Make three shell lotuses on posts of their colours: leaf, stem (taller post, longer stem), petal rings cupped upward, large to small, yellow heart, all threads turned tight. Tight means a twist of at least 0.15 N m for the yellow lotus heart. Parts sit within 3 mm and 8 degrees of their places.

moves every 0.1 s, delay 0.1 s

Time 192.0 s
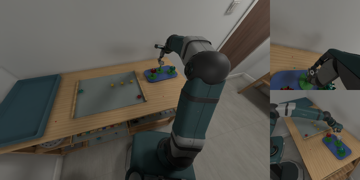C553 R555612418482598506534501594012t516527624i516564625m506545562e550542301

R515507509
R508506504500501500500
R504504502
hold
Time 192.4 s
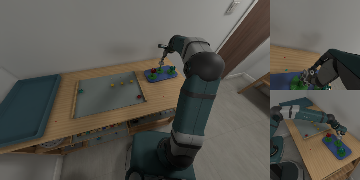C553 R560614421482598506536500593012t516527624i516564625m506545562e551544304

R500501500501500500500
hold
R500500500
hold
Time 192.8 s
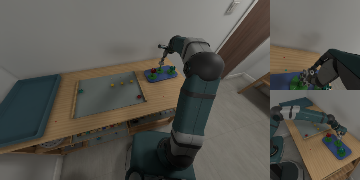C553 R560614421483598507537500593012t516527624i516564625m506545562e551544304

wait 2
R500500499
R499501499
R499503499
R500505500
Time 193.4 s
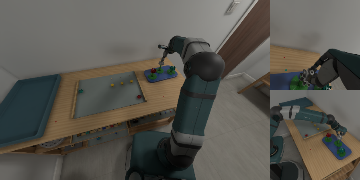C553 R560615421482598507537500593012t516527624i516564625m506545562e551544304

R501506500
R500507500
R500506500
R500506500
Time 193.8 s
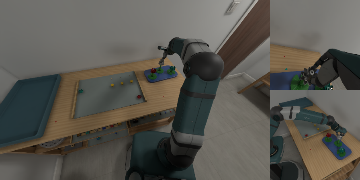C553 R560617421483598507537500593012t516527624i516564625m506545562e551545304

R500505500
hold
hold
hold
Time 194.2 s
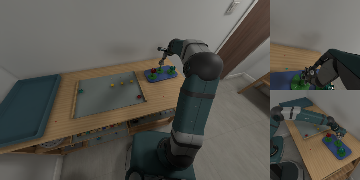C553 R560619421482598507537500593012t516527624i516564625m506545562e551545305

Rt500506499i500493498
Rt500501500i500499500
Rt500498500i500502500
Rt500496500i501504500
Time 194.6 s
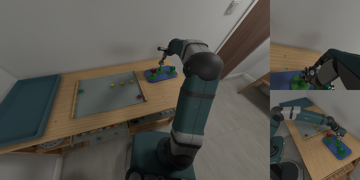C553 R560618421482598507537500593014t515526624i515565625m506545562e551545305

Rt500489500i500512500m500499503
Rt500485500i500517500m500499507
Rt500485500i499518500m500498507
Rt500495500i500507500m500499507
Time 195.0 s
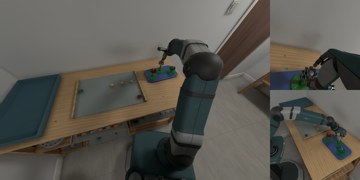C553 R560619421482598507537500593036t515512624i515582625m506543568e551545305

Rt500501500i500499500m500500505
Ri500496500m500501504
Rt500502500
hold
hold
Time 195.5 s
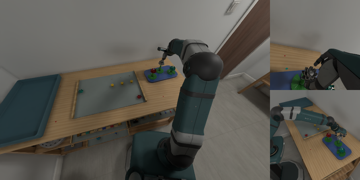C553 R560619421482598507537500593034t515513624i515580625m506544574e551545305

R500499500
R500495499
R498488499
R492482497500499500500
R482478494500497500500
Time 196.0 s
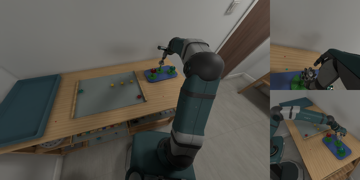C553 R559615421482598507536500593034t515513624i515580625m506544574e551544303

R469481489500495500500
R457489485499492500500
R448498482499491500500
R442504480500490500500
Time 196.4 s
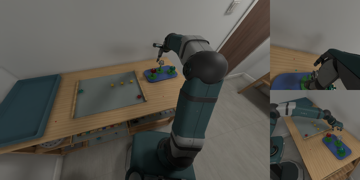C553 R546609416482598505528500596034t515513624i515580625m506544574e547541299

R439508479500490501500
R438510478500490501500
R437510478500489501500
R437510478500489501500
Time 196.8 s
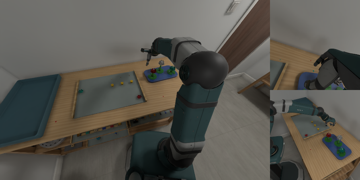C553 R519613406481598503512500599034t515513624i515580625m506544574e540537292

R437510479500489501500
R437510479500490502500
R437510478499490502500
R437510478500490502500
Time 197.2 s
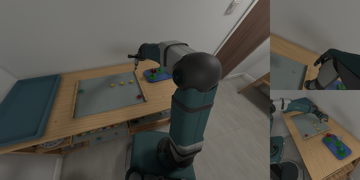C553 R497617399479598500499499600034t515513624i515580625m506544574e536537290

R437511478500489501500
R437510478500489501500
R437509478499490502500
R437510478499490502500
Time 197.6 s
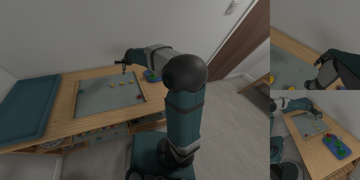C553 R472621390478598497484500599034t515513624i515580625m506544574e529538290

R437510478500490502500
R438510477500490502500
R437510477500490502500
R437510477499490501500
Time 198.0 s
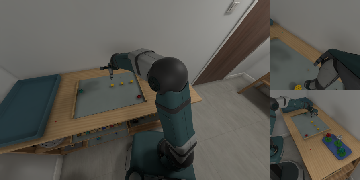C553 R447625381477597493470500595034t515513624i515580625m506544574e520541292

R438510478499491501500
R438510478500491502500
R438510478500491502500
R438510477500492501500
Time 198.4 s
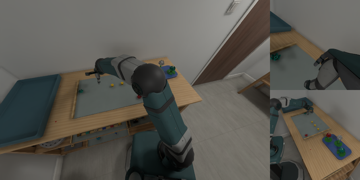C553 R419630372477597489456500590034t515513624i515580625m506544574e505549295

R442510478500492501500
R447511480500493501500
R456511484500494501500
R465512487500496501500
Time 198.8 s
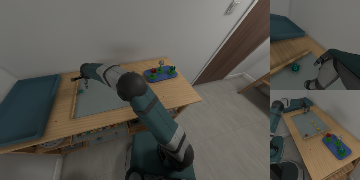C553 R398634364478597486447501585034t515513624i515580625m506544574e494559296

R474511491500497501500
R484511494500498501500
R491509496
R496505498
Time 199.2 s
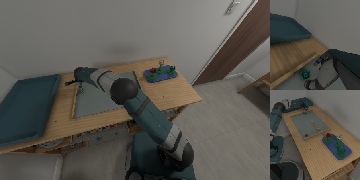C553 R390639361478596485444501583034t515513624i515580625m506544574e489565296

R499502499
R500501500
hold
hold
hold
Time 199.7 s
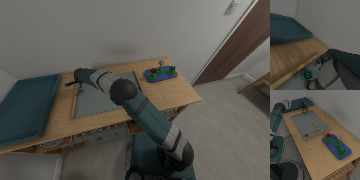C553 R389640361478596485444500583034t515513624i515580625m506544574e488565297

R499506500t500504500i500495500
R497513499500499500500
R497516498t500504500i500495500
R498513498t500504500i500495500
R498509499t500504500i500495500
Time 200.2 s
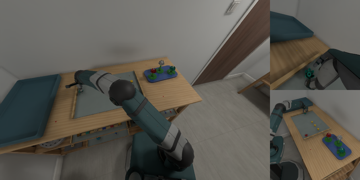C553 R389644360478596485443500582028t515516624i515575625m506544574e487567297

R498507499t500504500i500495500
Rt500504500i500495500
Rt500504500i500495500
Rt500504500i500495500
